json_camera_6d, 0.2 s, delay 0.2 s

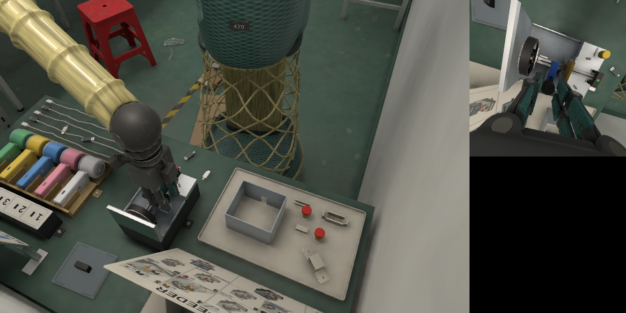R -163 89 785, 4 61 79, 39 -74 55, 29. Base. Camera 815, -4 -61 -79
{"arm": {"position": [-0.163, 0.089, 0.785], "rotation": [-0.919, -0.289, 0.268, 0.392, -0.740, 0.547], "gripper": 0.029}, "base": [0.000, 0.000, 0.000]}

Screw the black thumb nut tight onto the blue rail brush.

{"arm": {"position": [-0.163, 0.089, 0.786], "rotation": [-0.940, 0.289, -0.181, -0.339, -0.739, 0.582], "gripper": 0.029}, "base": [0.000, 0.000, 0.000]}
